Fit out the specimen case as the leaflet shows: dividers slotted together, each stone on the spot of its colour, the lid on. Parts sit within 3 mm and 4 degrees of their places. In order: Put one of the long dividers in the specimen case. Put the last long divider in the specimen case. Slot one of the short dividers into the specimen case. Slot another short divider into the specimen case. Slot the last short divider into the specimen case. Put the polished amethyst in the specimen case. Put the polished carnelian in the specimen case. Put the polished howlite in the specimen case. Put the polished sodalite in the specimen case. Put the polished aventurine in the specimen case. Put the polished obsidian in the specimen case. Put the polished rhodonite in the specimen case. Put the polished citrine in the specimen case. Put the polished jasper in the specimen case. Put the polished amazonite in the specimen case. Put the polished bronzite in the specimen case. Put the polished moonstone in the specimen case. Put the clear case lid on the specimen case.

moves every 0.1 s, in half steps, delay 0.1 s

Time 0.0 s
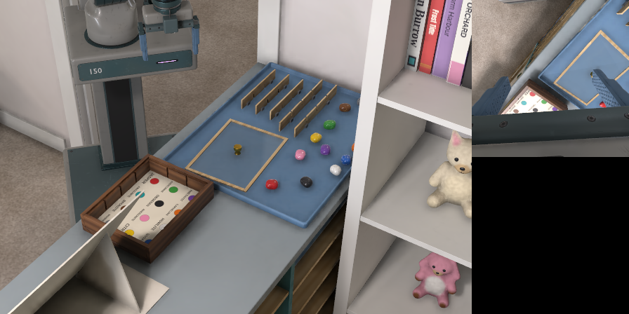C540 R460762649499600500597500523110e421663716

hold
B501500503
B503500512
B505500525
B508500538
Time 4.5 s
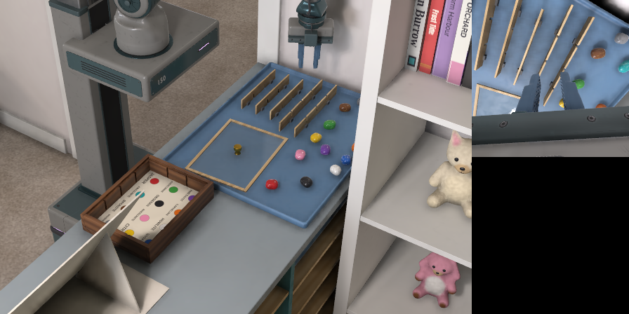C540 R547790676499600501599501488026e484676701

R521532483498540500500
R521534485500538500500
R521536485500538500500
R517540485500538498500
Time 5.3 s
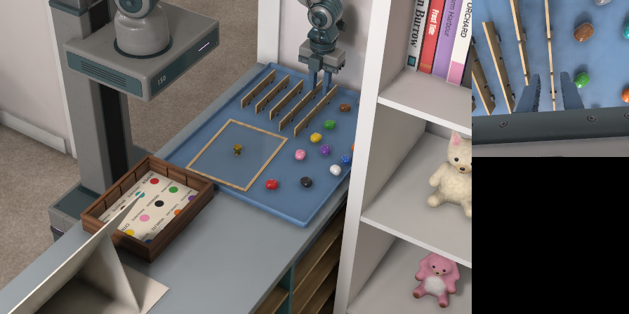C540 R554806671500600500584500445026e497686700

R500506498
hold
hold
R493516493
R488534486
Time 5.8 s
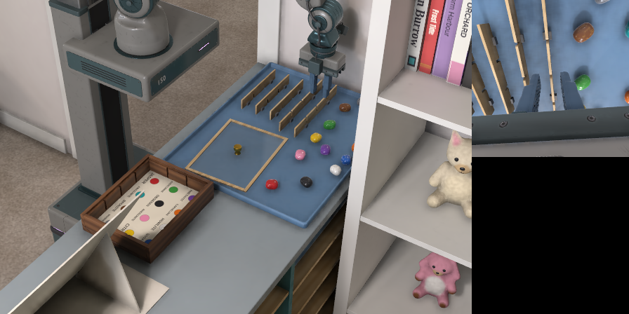C540 R554806671500600500584500445026e498687699

R488554486
R496562491
R497556495
R498540498
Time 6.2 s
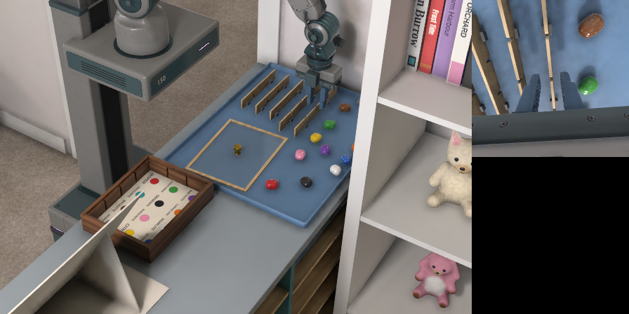C540 R552817668500600500584500445026e502693695

R500520500
hold
hold
hold
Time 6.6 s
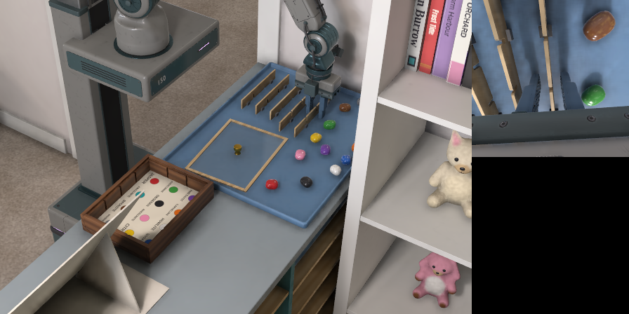C540 R552821668500600500584500445026e504694695

R500500500500500500474
hold
hold
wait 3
R500492500
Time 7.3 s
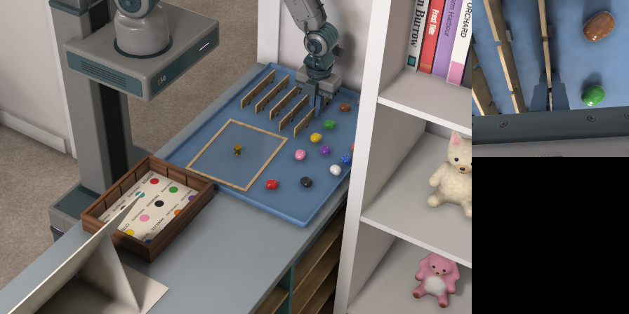C540 R552821668500600500584500445004e504694695

R500484500
R500472500
R496460497
R488436488
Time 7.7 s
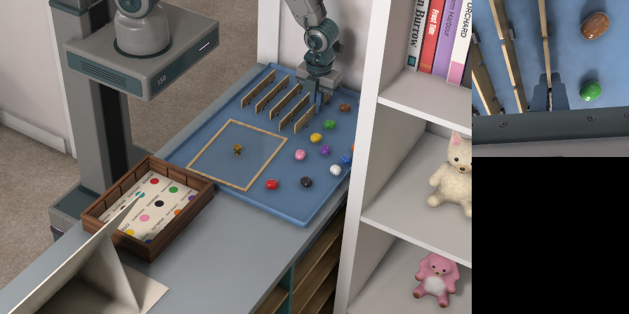C540 R552816668500600500584500445004e501691696

R474416475500498500500
R454420453
R434438435
R422460423
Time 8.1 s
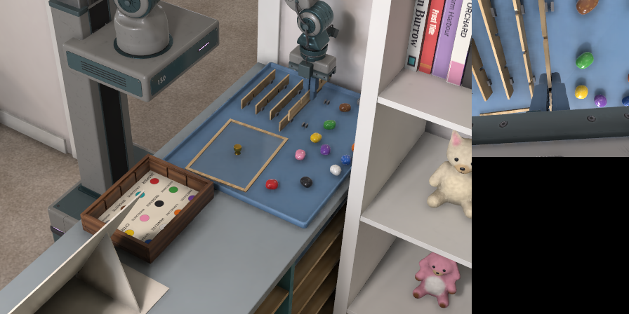C540 R544801659500600500584500446004e490682695

R417476418e448478462
R416490416
R416496416
R416498416500498500500
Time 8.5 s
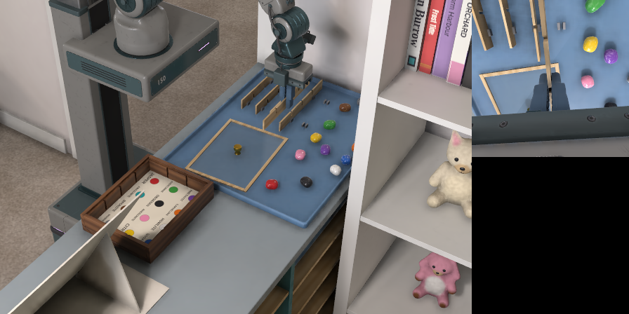C540 R527798643500600501584500446004e481679687

R414500415
R414500415
R413500417
R415500418500500500500
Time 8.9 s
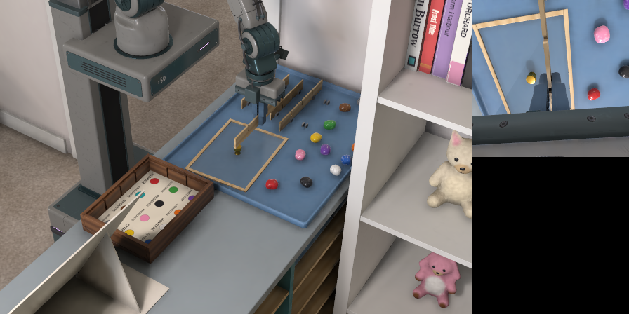C540 R510797626500600501585500447004e474679679

R416500416
R416500414
R414500415
R413500417500498500500
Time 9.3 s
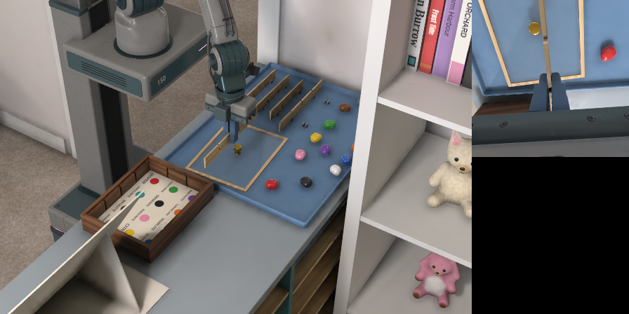C540 R492798609501600501585500447004e467682670

R416500416
R416500416
R416500416
R415502418500500500500
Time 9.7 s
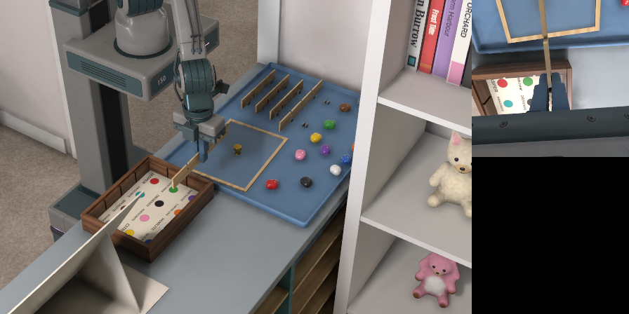C540 R473798589501600502585500448004e461686659

R419506420
R429510432
R443512445
R457514458
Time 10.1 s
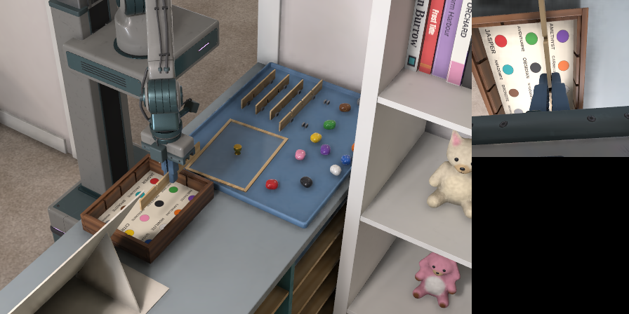C540 R460799577501600502585500447004e454693650

R467518468
R478520478
R488520488
R495514495
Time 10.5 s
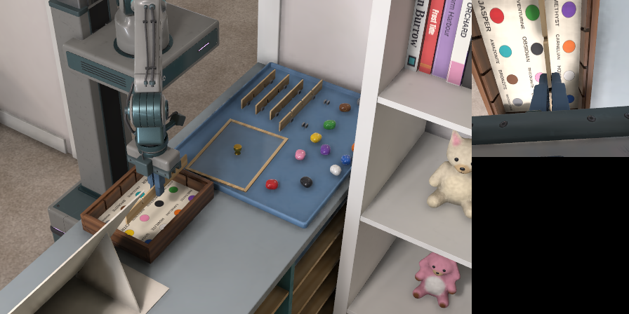C540 R455803572501600502585500448004e452698646

hold
hold
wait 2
R502512502502502498500e493506495
R503524505e494510491
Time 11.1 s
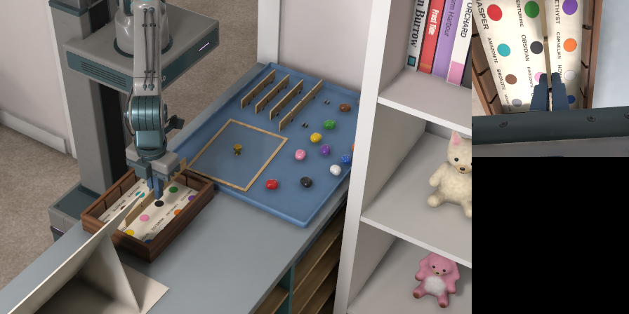C540 R455804572501600502585500448004e452699645

R504528503502502500500
R502520500
R500512500
R498504498
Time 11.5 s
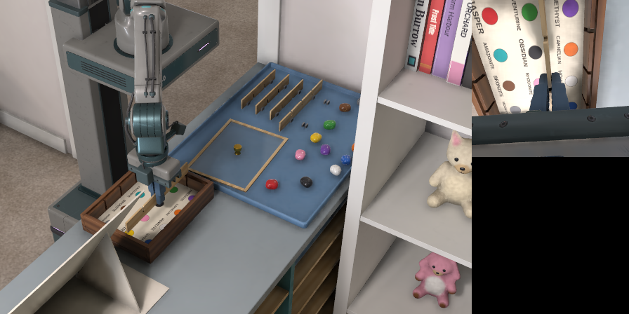C540 R456809572501600503584501446004e452701643

hold
R500500500
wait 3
R500500500
R498502498498500500500
R498506498
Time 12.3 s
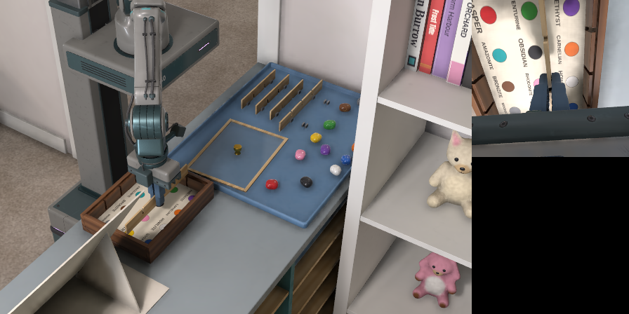C540 R456810572501600503584500446004e452701643

R500510500
R500512500500500502500
R500512500
R500508500
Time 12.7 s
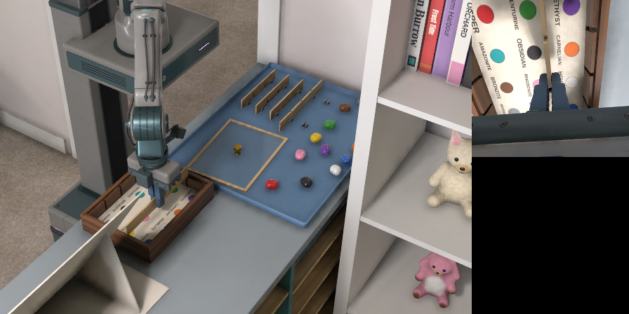C540 R456811572500600502584501446004e452702643

hold
R500502500498500500500
hold
hold
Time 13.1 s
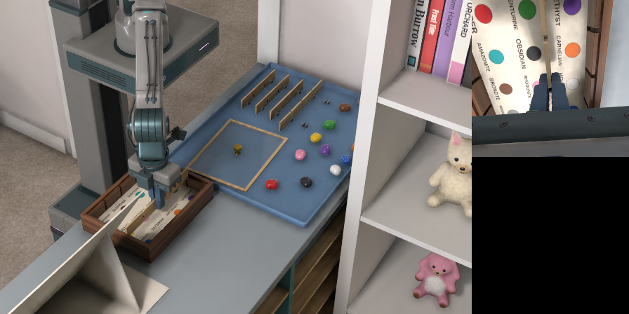C540 R456812572500600501584500446004e452702643

R500506500
R498514502
R498526502
R500532500
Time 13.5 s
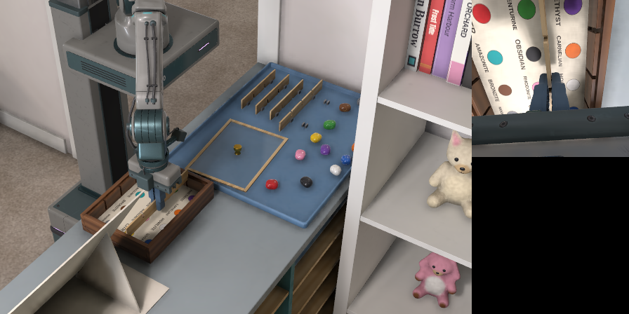C540 R455815572500600501584500446004e452703642

R500528500
R500518500
R500508502
hold
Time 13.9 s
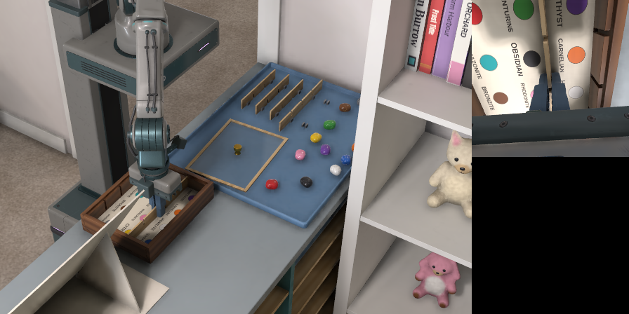C540 R455819572500600501584500446004e452705640

hold
R500502500500500500515
hold
R500500500
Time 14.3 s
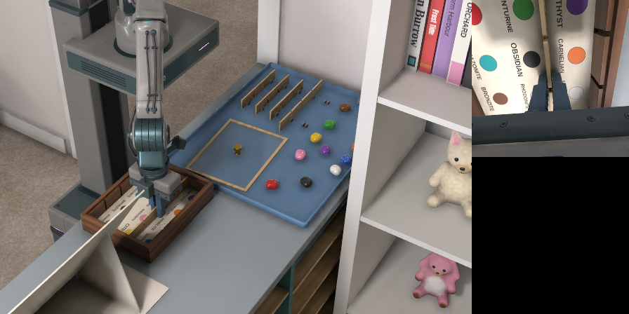C540 R455819572500600501584500446019e452705640

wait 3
R500500500
hold
hold
R500488500
R500474500
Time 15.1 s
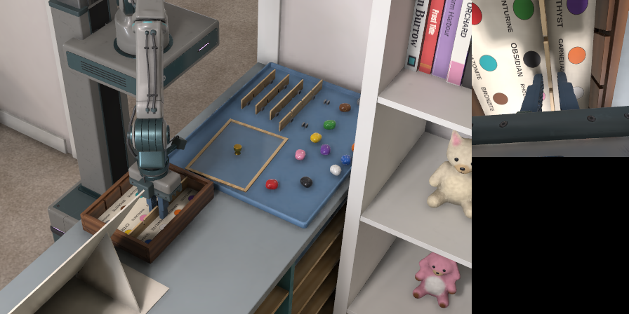C540 R455819572500600501584500446019e452705641

R500454500
R503440505500500500507
R520432524
R540434548
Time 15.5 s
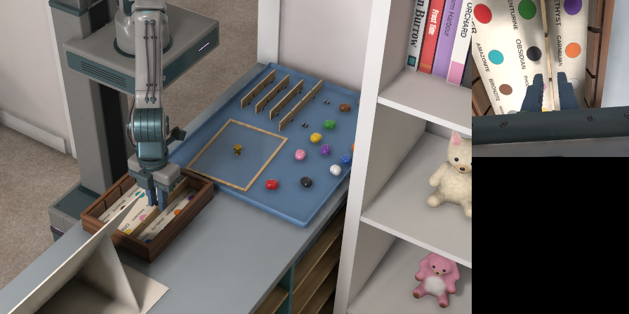C540 R457807574501600501584500446026e453698646

R559450569
R569470579
R576486587
R577492589
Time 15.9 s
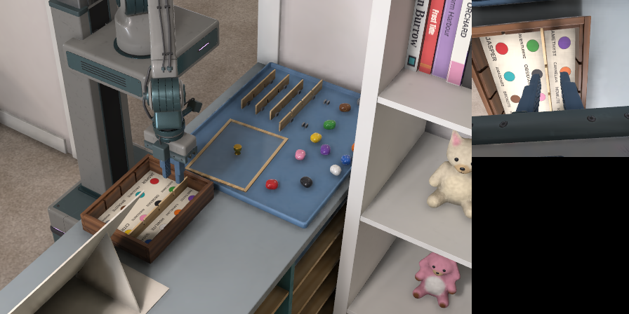C540 R468800587501600500584500446026e459687658

R577496591
R576500589
R576500589
R577500589
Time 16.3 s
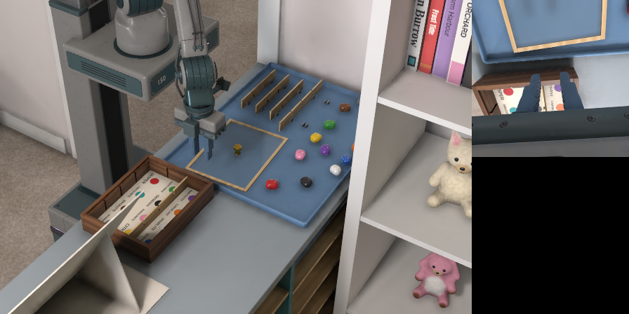C540 R485799607500600500584500446026e465681669

R577500589
R577500589
R576500589e522486545
R576500589500502500500e523488543
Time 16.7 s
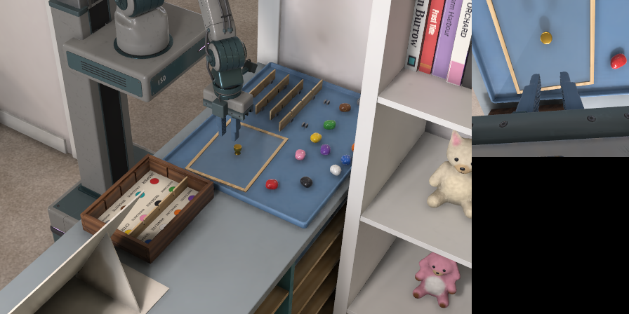C540 R499799623500600500584500446026e471678679

R576500589
R577500589
R577500589
R577500589
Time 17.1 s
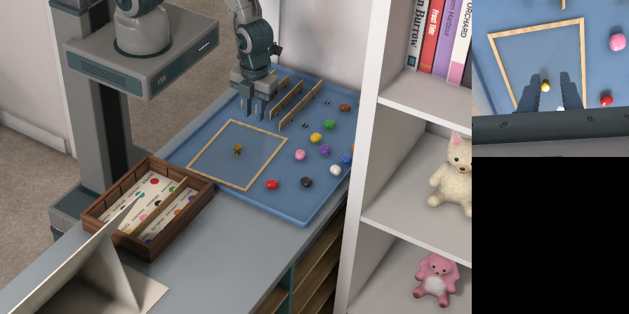C540 R515799641500600500584500446026e476676688

R576500589
R576502589
R576504589
R576508587
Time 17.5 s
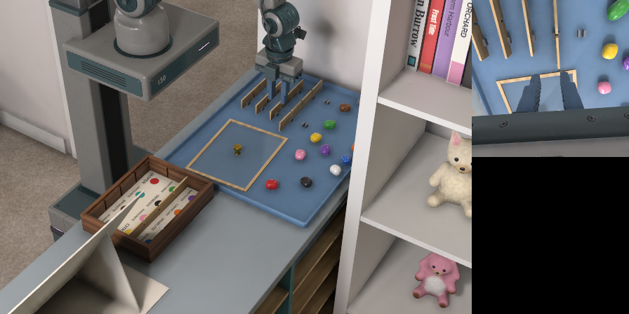C540 R532800662500600500584500445026e483677697

R569516579
R559524569
R541526546
R522524524
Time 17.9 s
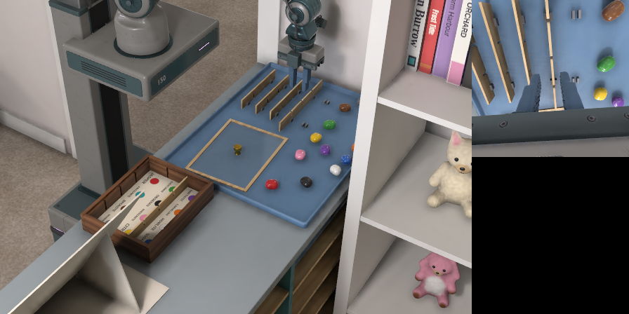C540 R544804676500600500584500446026e491681703

R507516507
hold
hold
R500498500
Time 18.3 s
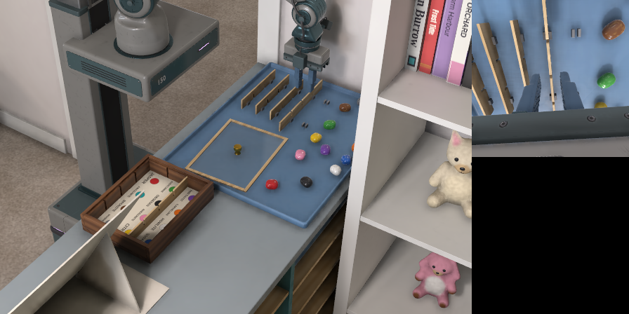C540 R545806677500600500584500446026e492682703

hold
hold
R495516493
R490534486
R491556484
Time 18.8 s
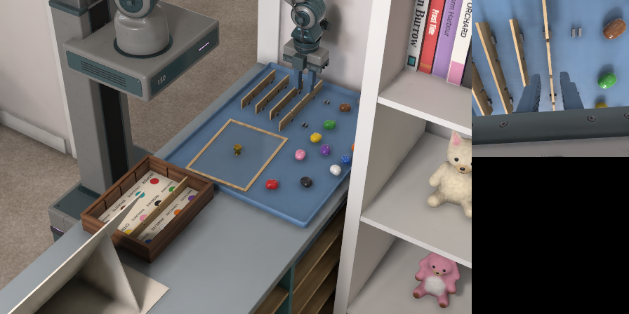C540 R544810675500600500584500445026e494683701

R494562489
R497556495
R498540498
R500520500
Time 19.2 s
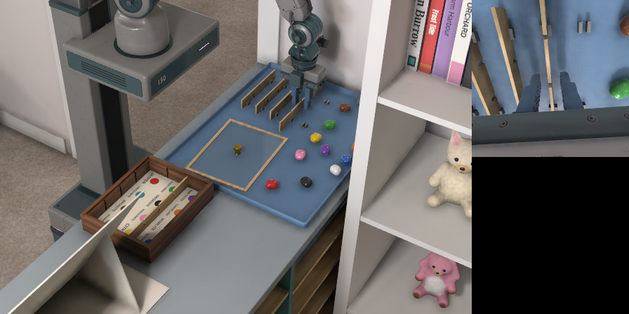C540 R543821674500600500584500446026e499689698

hold
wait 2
R500500500
R500500500500500500475
hold
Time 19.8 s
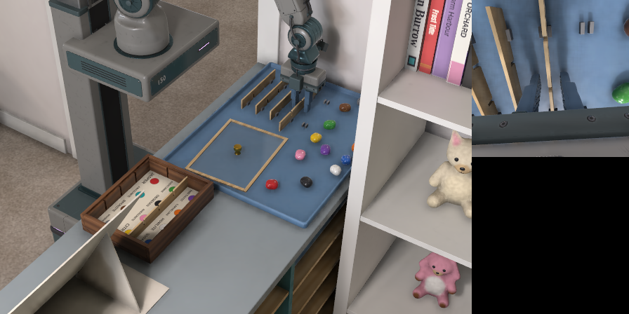C540 R543821674500600500584500446011e500689698

hold
hold
hold
hold
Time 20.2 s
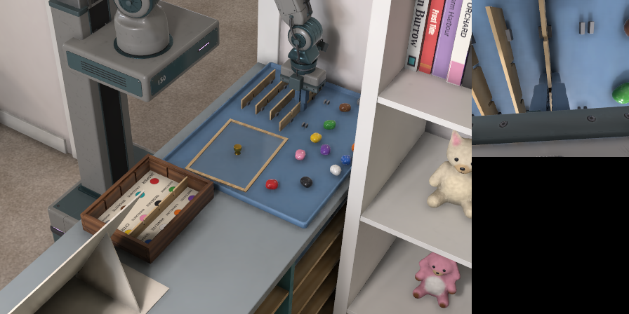C540 R543821674500600500584500446004e500689698

R500492500
R500484500
R498472500
R496462499e475478504
R488436490e457464502
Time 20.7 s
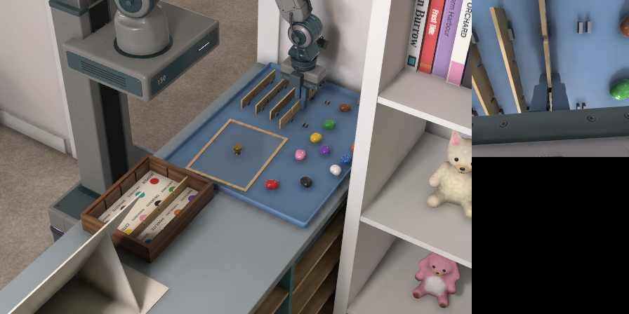C540 R543817674500600500584500446004e497686699

R474418475
R451420455
R432438437
R422460423
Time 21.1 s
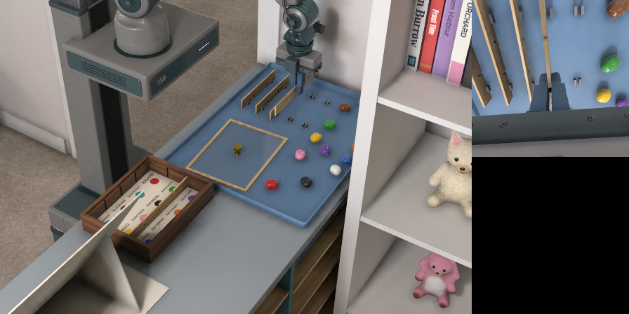C540 R536802668501600500584499446004e484677698

R417476418
R413490417
R413496417500498500500
R413498417
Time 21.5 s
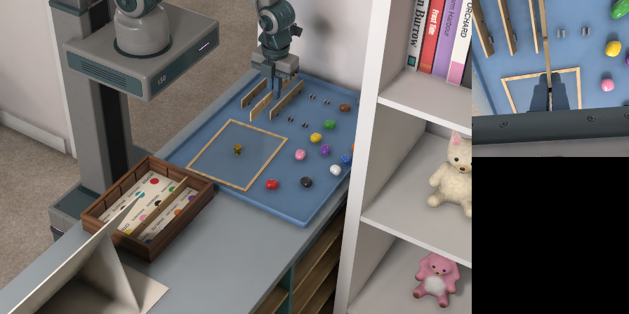C540 R517798649501600500584500446004e475674691

R413500417
R413500417502500500500
R413500417
R413500417
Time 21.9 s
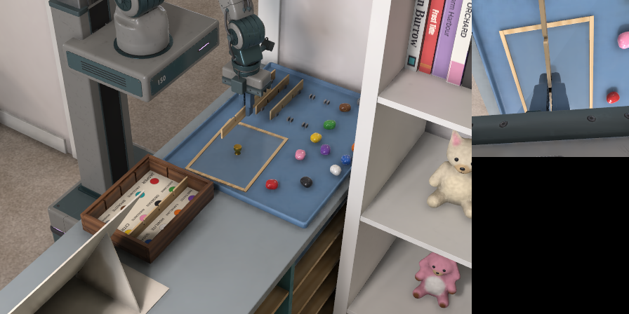C540 R500798633501600502584500446004e468675683

R413500419
R413500417500498500500
R413500417
R413500417
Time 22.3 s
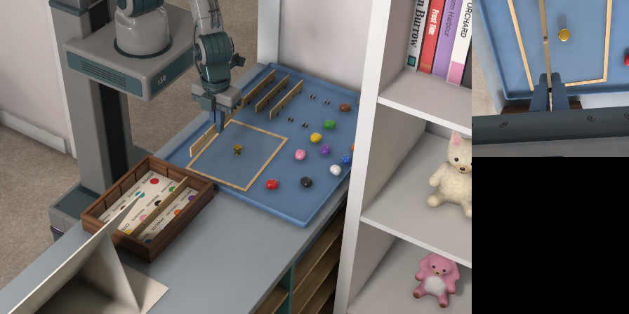C540 R484798618501600502585500447004e462677674

R413500419
R413502419
R413502417
R415502418500498500500
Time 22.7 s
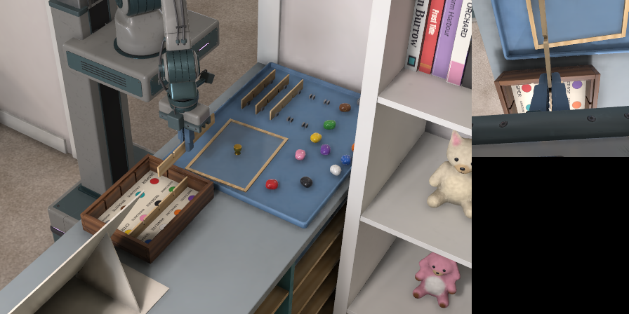C540 R467798601501600502585500447004e456681664

R416504422e459532448
R428508434
R441512445
R457514458
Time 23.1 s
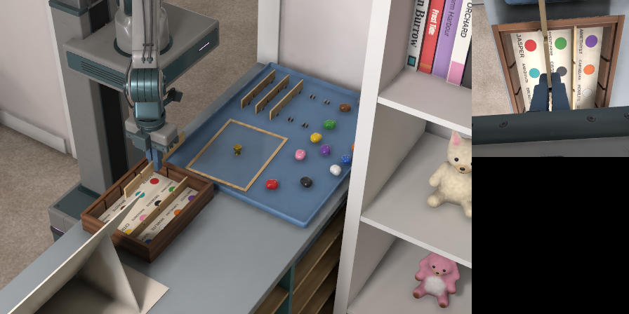C540 R451799586501600503585500448004e449688654

R465516467
R475518479
R486518485
R495514493
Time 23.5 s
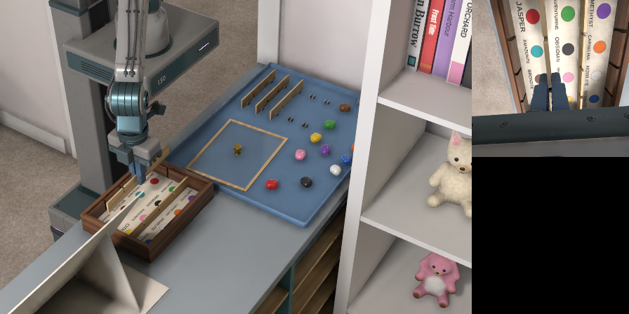C540 R444802580501600503585500448004e446692649

hold
hold
hold
hold
R500512502500502500500
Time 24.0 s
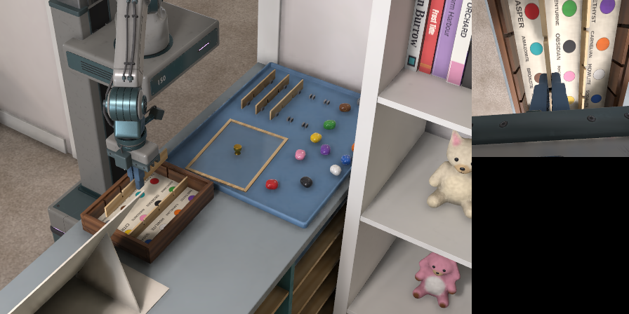C540 R444804580501600502585500448004e446693649

R499526504500504500500
R500530502
R500520500
R500510498
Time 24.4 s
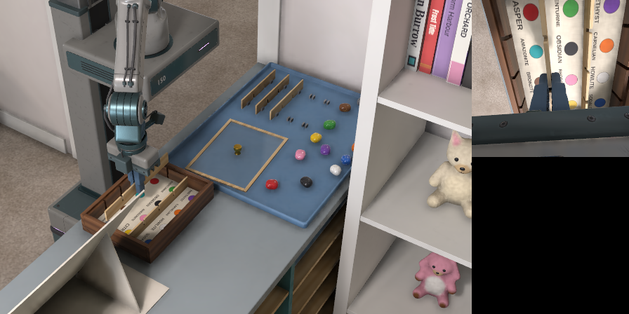C540 R444808580501600502584500447004e447695647

hold
R498502498
hold
hold
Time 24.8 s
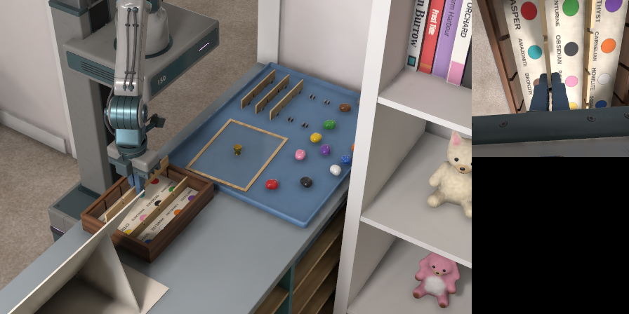C540 R444809580501600502584500447004e447695647

hold
R502502500
hold
R500506500
R500510500
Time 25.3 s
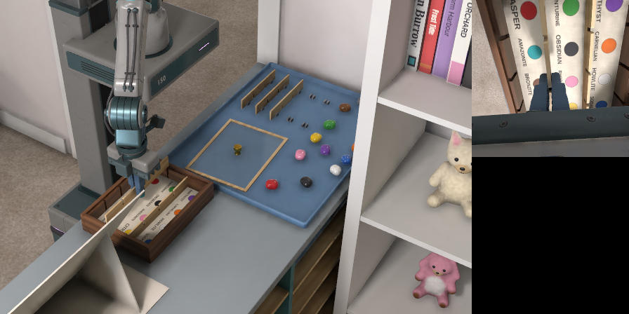C540 R444810580501600502584500447004e447696646

R500512500
R500510500498500502500
R500506502
hold
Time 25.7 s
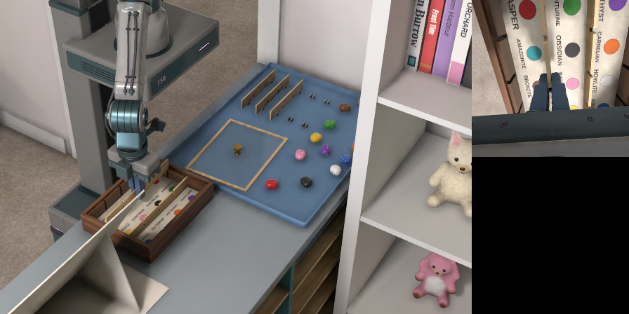C540 R444812580500600501585500447004e447696646

R500500500
hold
hold
R500506500
R500514500
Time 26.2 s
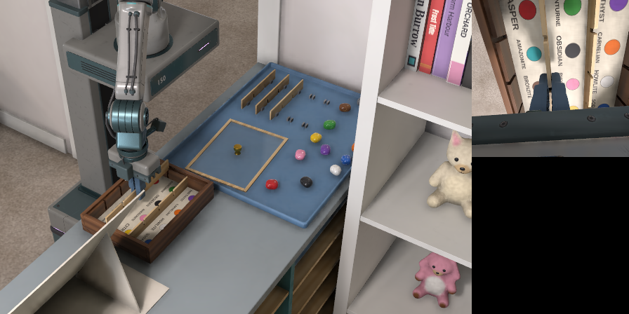C540 R444812580500600501585500447004e447697646

R500526500
R500530500
R500528500
R500518500
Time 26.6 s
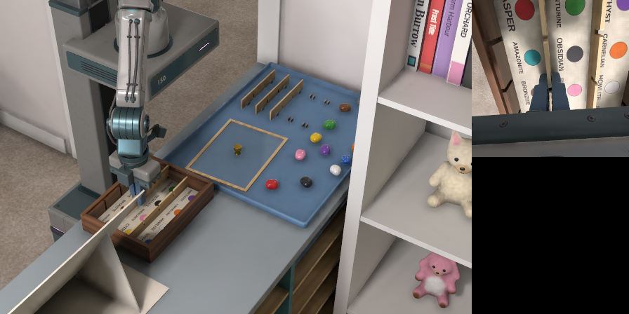C540 R444818580500600501584500447004e447699643

hold
R500504502
R500504500500500500500
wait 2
R500502500500500500515
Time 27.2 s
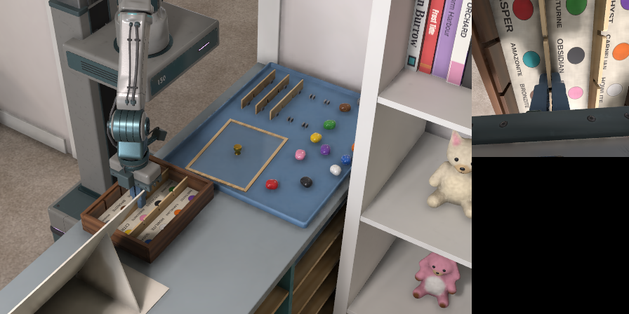C540 R444818580500600501584500446004e448700643

hold
R500500500
hold
hold
hold
